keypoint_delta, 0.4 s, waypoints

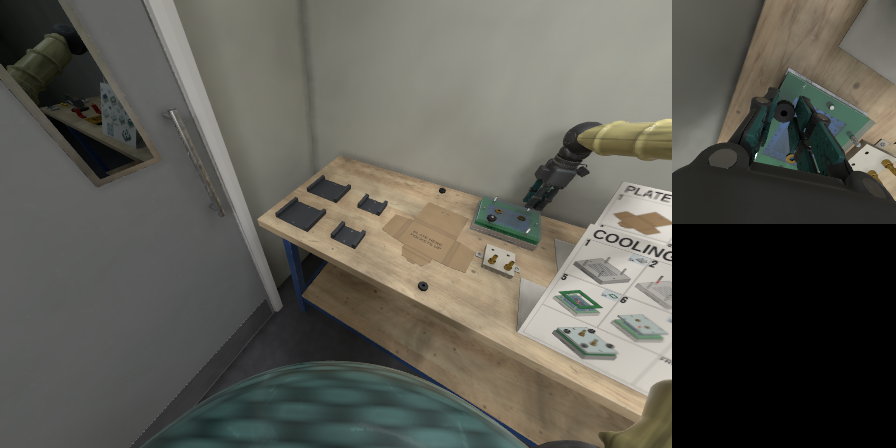R 708 500 628, 0 100 1, -36 1 -93, 24. Base. Camera 597, 0 70 72, 100 0 0

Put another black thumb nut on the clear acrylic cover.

R502500498491500478509500522 B500500500
